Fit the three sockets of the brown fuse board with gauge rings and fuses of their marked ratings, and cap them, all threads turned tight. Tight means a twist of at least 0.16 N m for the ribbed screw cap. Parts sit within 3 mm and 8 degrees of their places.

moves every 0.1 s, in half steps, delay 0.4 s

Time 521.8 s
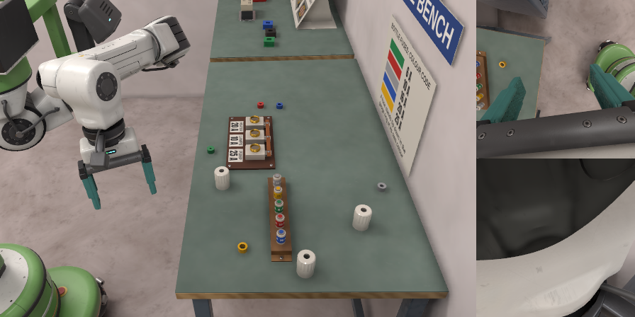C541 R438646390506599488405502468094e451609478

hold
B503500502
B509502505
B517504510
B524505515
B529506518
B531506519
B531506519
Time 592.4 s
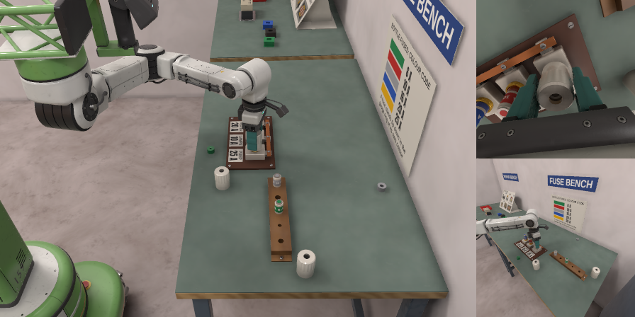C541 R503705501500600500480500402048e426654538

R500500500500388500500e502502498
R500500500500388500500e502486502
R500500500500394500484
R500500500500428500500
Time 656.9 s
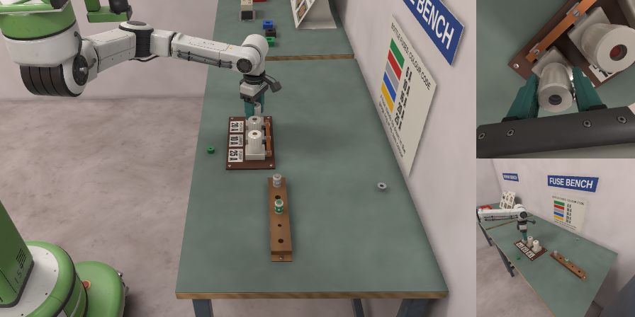C541 R504706538500600499454500411048e419636539

R500500500500388500500
R498500500500388500500e499534486
R500498500500390500500
R500500500500390500500
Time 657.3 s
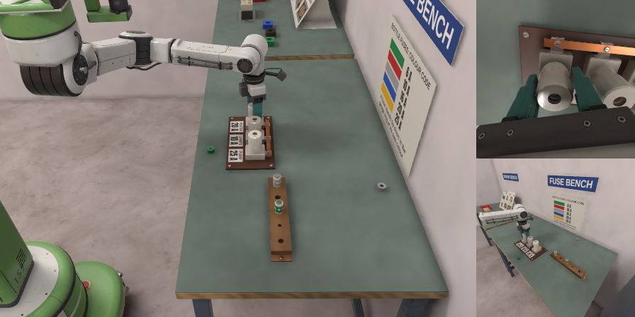C541 R504706538500600500536500407048e418642537

R500500500502388500500
R500500498502388500500
R500498498500394500484
R500500500500426500500
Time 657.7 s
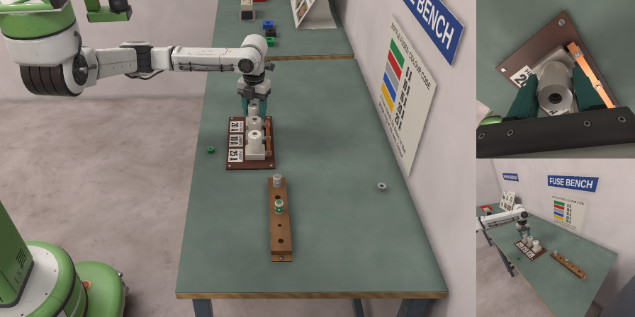C541 R504706538500600499593499463048e418649534

R500500500500462500500
hold
hold
hold
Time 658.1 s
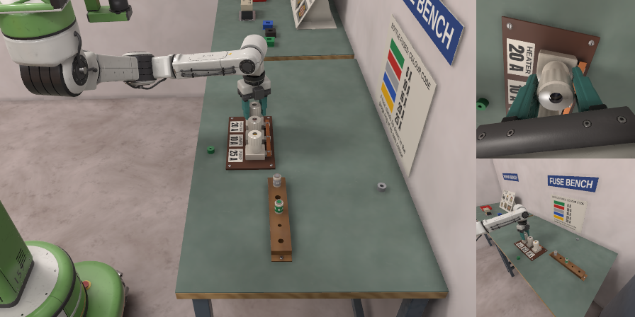C541 R504705538501600500590499543048e419656531

hold
hold
R498500500500546500490
R498500500500592500500
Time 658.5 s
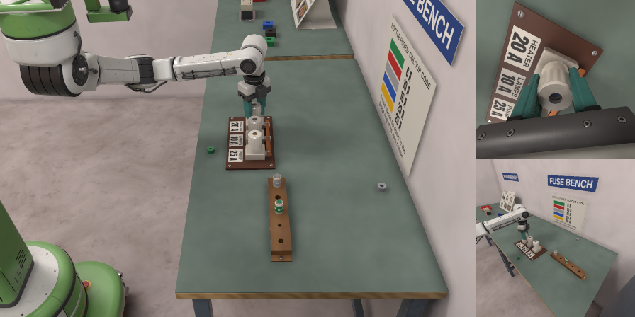C541 R505706538501600500582499558040e419657530

R498500500500610500500
R500500500500612500500
R500500500500612500500
R500500500500612500500e499474512
R500500500500612500500
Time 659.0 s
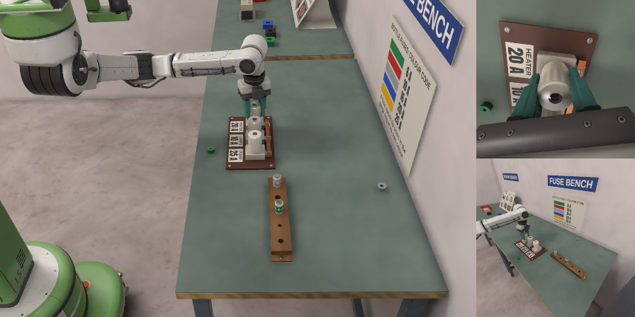C541 R504706538501600500598499518040e419654532

R500500500500612500500
R502500500500612500500
R502500498500612500500
R502500498500612500500
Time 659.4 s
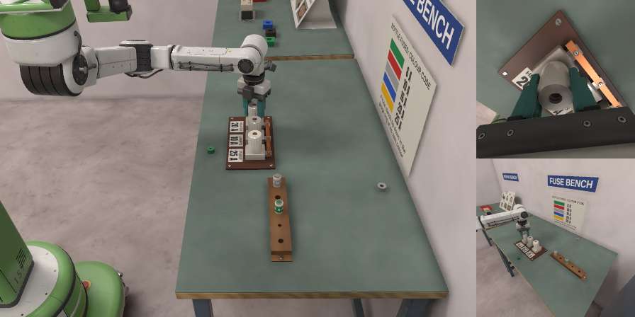C541 R504706538500600500579500439039e418647535

R502500498500612500500
R502500498500612500500e501478506
R502500498500612500500
R502500498500612500500
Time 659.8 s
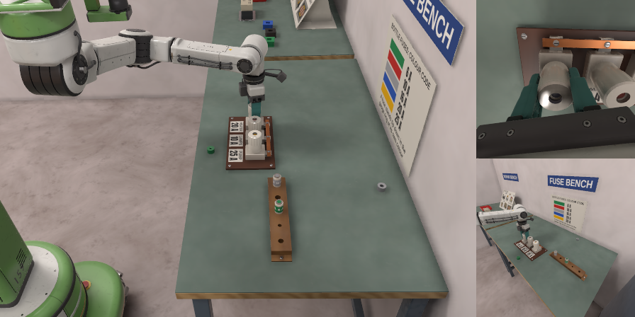C541 R504706539500600500508500400039e418640538

R502500496500612500500
R502500496500614500500e504484502
R500500496500614500500
R500500496500612500500
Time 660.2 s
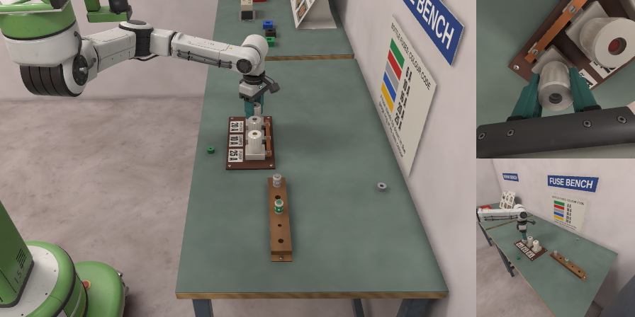C541 R504706539500600500432500427039e419635539

R500500496500612500500
R500500496500612500500
R500500496500612500500e502486502
R498500496500612500500
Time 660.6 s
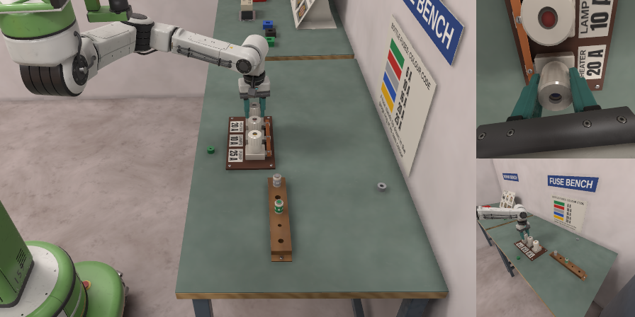C541 R504706539500600500400500502039e420631540

R498500496500606500510
R498500496500574500509
R498500496500538500500
R498500496500514500500
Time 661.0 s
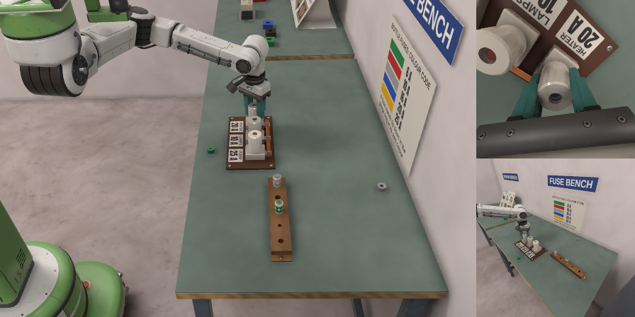C541 R505706539500600500434500575039e421626541

R500498500500496500500
R500498502500454500500e500514498
R500498500500412500500
R498500500500392500500
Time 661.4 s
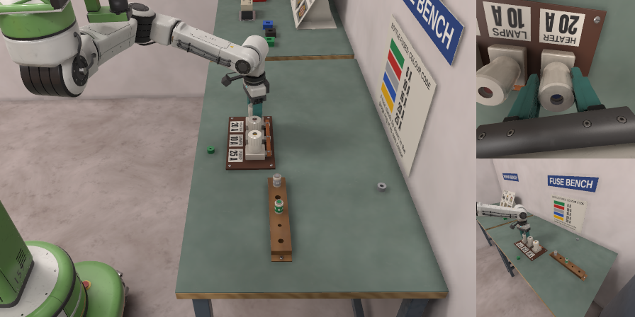C541 R504706538500600500475500597049e422624541

R500500500500388500500
R500500500500388500500
R500500500500388500500e496522498
R500498500500388500500
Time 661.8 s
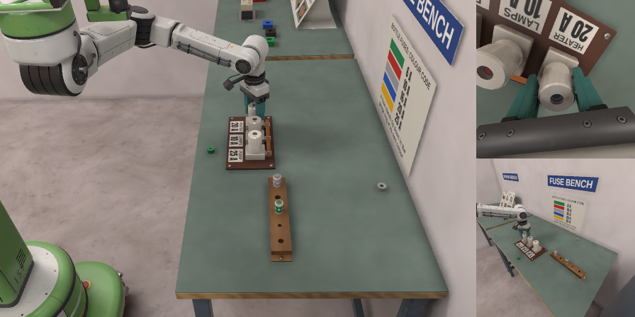C541 R504706538500600500437500577048e421626541

R500498500500388500500
R500498500500388500500
R498500500500388500500e497528494
R500500498500388500500
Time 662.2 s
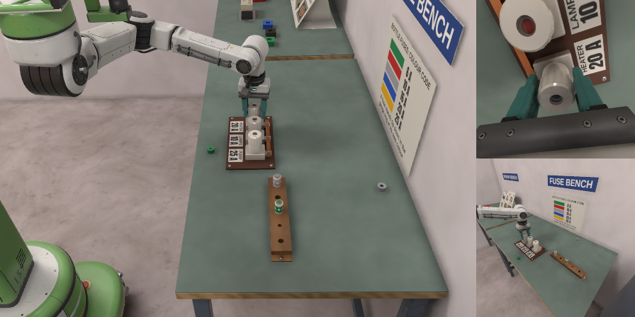C541 R504706538500600500400500505048e420629541

R500500498500388500500
R500500500500388500500
R500500502502388500500
R500500500500388500500e497530492
